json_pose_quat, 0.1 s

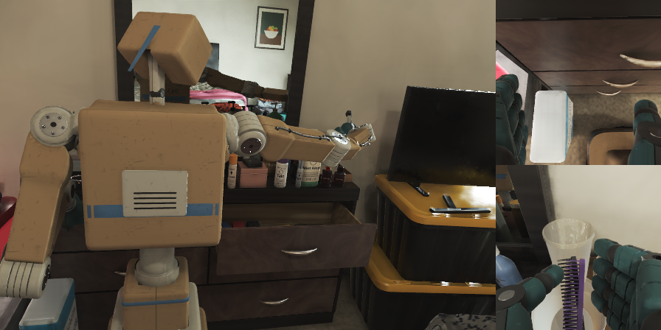R 633 -801 447, 94 6 -34, 5 -100 -2, 41, tips 0 -35 180, 43 32 184, 14 32 184, -14 32 184, -43 32 184. L 349 297 160, 57 1 -82, 0 -100 -1, 156, tips 0 97 180, 43 -93 183, 14 -93 183, -14 -93 183, -43 -93 183. Camera -917 -37 868, 92 -21 -33, -20 -98 8
{"right": {"position": [0.633, -0.801, 0.447], "rotation": [0.022, -0.818, -0.018, -0.575], "gripper": 0.041, "thumb": [0.000, -0.035, 0.180], "index": [0.043, 0.032, 0.184], "middle": [0.014, 0.032, 0.184], "ring": [-0.014, 0.032, 0.184], "little": [-0.043, 0.032, 0.184]}, "left": {"position": [0.349, 0.297, 0.160], "rotation": [0.004, -0.954, 0.001, -0.301], "gripper": 0.156, "thumb": [0.000, 0.097, 0.180], "index": [0.043, -0.093, 0.183], "middle": [0.014, -0.093, 0.183], "ring": [-0.014, -0.093, 0.183], "little": [-0.043, -0.093, 0.183]}}

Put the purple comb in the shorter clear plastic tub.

{"right": {"position": [0.631, -0.801, 0.460], "gripper": 0.042, "index": [0.043, 0.033, 0.184], "middle": [0.014, 0.033, 0.184], "ring": [-0.014, 0.033, 0.184], "little": [-0.043, 0.033, 0.184]}}
